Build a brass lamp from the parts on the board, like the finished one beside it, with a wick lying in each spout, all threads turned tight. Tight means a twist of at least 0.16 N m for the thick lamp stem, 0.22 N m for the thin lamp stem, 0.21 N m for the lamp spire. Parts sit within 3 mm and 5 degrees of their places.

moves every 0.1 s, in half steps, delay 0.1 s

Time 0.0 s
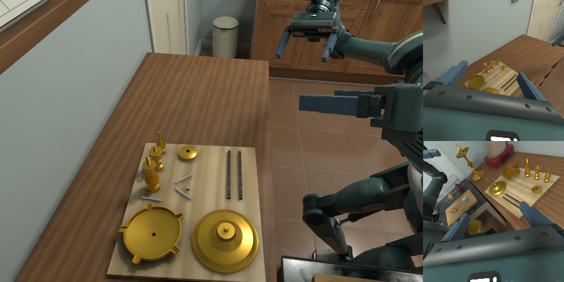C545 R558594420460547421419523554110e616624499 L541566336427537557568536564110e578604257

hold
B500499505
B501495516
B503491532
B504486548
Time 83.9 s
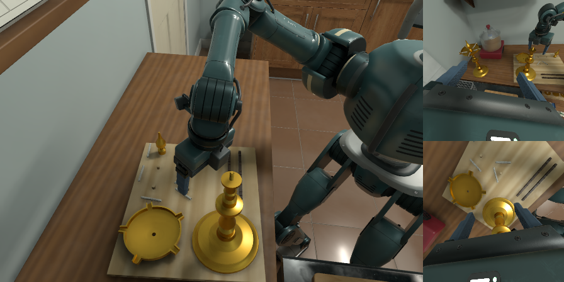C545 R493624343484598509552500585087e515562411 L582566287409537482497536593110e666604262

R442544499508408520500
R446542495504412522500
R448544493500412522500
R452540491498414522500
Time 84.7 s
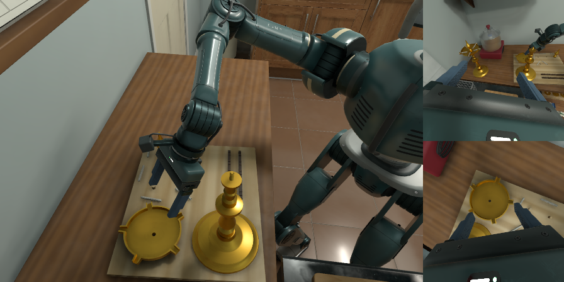C545 R473641340460585466435500576087e506576430 L582566287409537483497536593110e667603263

R482516486472436524500
R490512486468442520500
R496518490472456516500
R498524492478472512500
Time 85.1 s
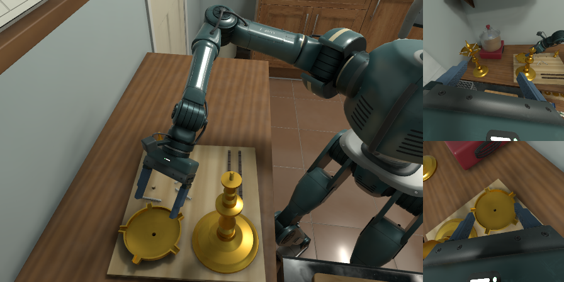C545 R470644337468569434410500543087e505586443 L582566287409537483497536593110e667603263

R502518494488486506500
hold
R500500500
hold
R498502498
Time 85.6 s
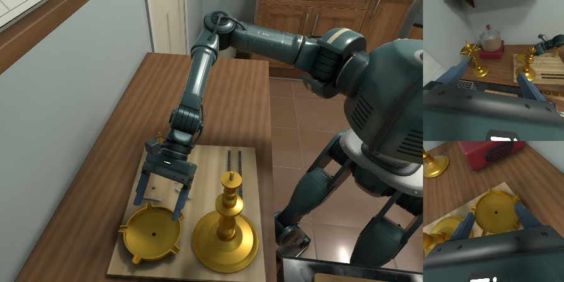C545 R470646337471564429407500538087e505589445 L582566287409537482497536593110e667603263

R494512488500498500500
R492522478500496500500
R490534472500494498500
R490540472
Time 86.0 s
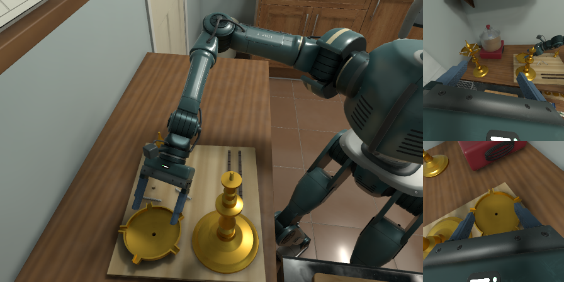C545 R469650333472564429407500536087e503591440 L582566287409537482497536593110e667603263

R492538482500498500500e494512468
R496532492
R498524498
R500518500
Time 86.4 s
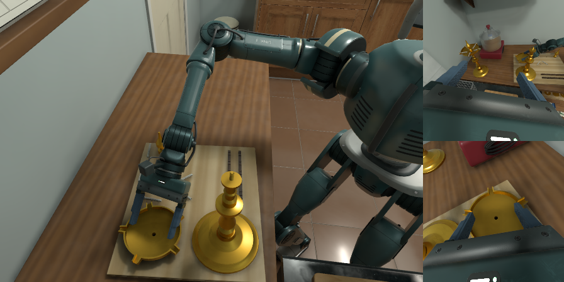C545 R467657330474564428406500534087e503593435 L582566287409537482497536593110e666604262

R500508500
hold
hold
R500500500500500500522
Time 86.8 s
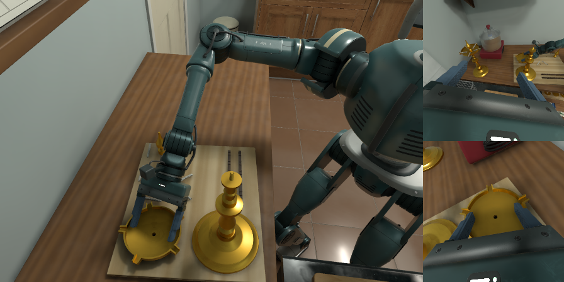C545 R467659330474564428406500535087e503594435 L582566287409537482497536593110e666604262

hold
hold
hold
hold
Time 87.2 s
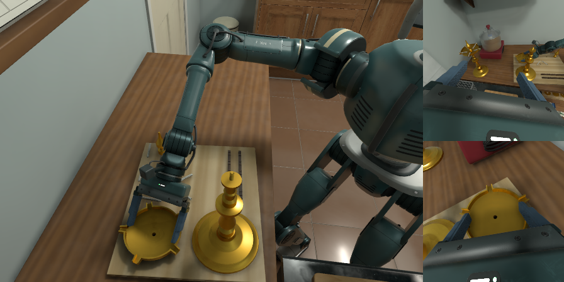C545 R467659330473564428406500535106e503594435 L582566287409537482497536593110e666604262

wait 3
R502484502500498500500
R504466504
R514438512498492502500
R528426526500484500500
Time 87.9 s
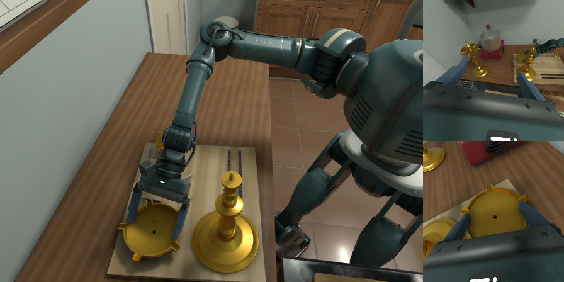C545 R468653331475564428405500532106e503592438 L582566286409537482497536593110e666604262

R538422536500480500500
R542420539498478500500
R542420539498478500500
R542420539498476500500
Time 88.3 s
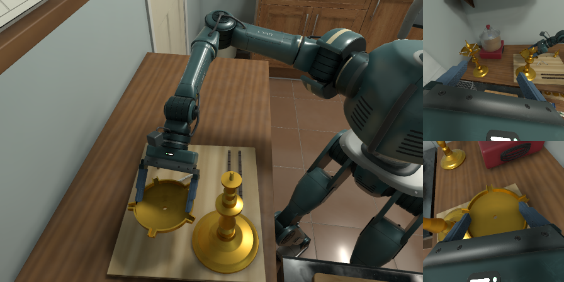C545 R477637339487565425401500517106e506590451 L582566287409537483497536593110e666604262

R544422539500476500500
R542420539500478500500
R543418541498478500500
R543420541498478500500e520488536
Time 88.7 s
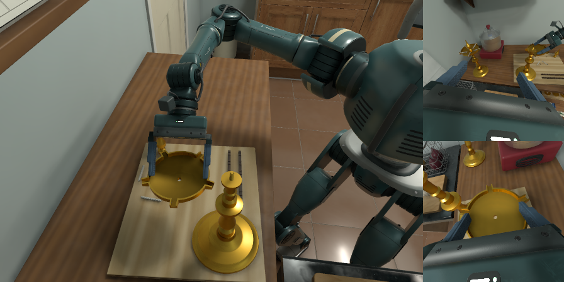C545 R486621348500565424400500500106e510589461 L582566287409537483497536593110e666604262

R541422543498476500500
R541422541500476500500
R541422541500478500500
R541420541498478500500
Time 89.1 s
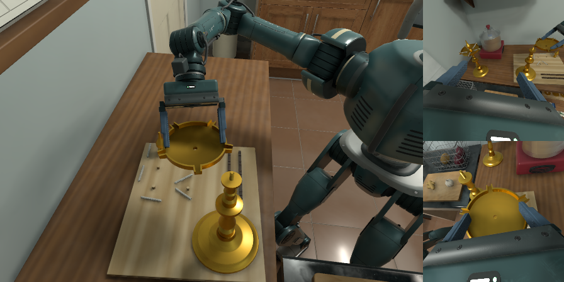C545 R495605357513565425401500483106e514588466 L582566287409537483497536593110e666604262

R538430536498480500500
R528446528500486500500
R516466516500492500500
hold
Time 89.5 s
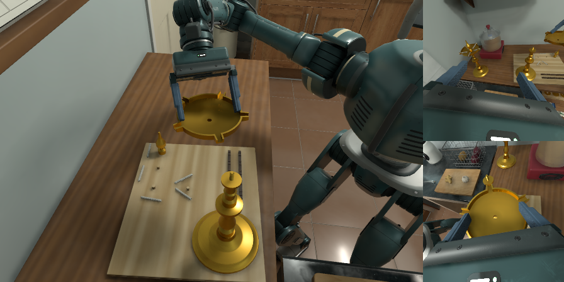C545 R502594363521565427404500472106e515587468 L582566287409537482497536593110e666604262

hold
hold
R502498496
R506496482
R510496466
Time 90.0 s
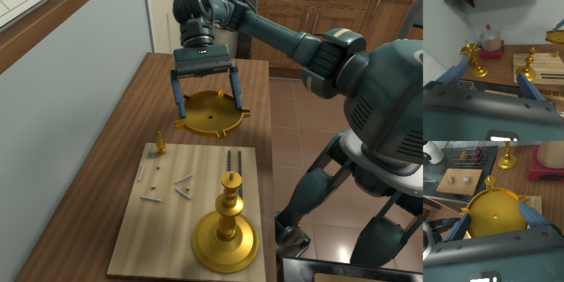C545 R502594362521565427404500472106e514586467 L582566287409537482497536593110e666604262

R515496450
R519496440
R521494436e487470454
R521494436
